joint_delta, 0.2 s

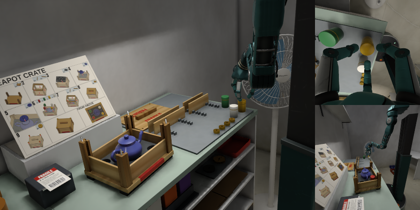R joints 43 13 91 25 -73 140, 423 -263 90, 0 0 -100, -100 7 0, 48, tips 0 -32 152, 28 16 153, -28 16 153. Torso joints 838. Base. Camera -505 752 619, 81 -46 -37, -53 -84 -11

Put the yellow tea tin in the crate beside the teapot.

R500500470505527486501t500500500i500500500m500500500 B500500500
